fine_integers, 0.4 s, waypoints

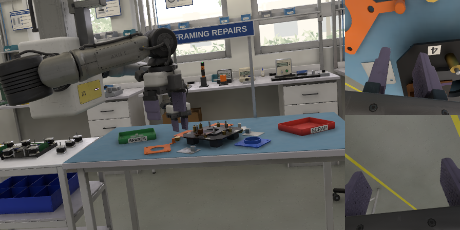R 470 -400 257, 0 0 -100, 47 88 0, 94. L 382 202 77, 0 -1 -100, 76 65 -1, 33. Base. Camera 677 -1312 412, -21 96 -18, 98 19 -12
47003,-39992,25707,7637,30469,53,9400,38248,20242,7711,13071,28544,-108,3339,0,0,0

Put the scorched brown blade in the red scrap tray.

47000,-40028,25704,7637,30467,57,9400,41759,17860,8711,320,31384,-104,3339,18,-9,-1
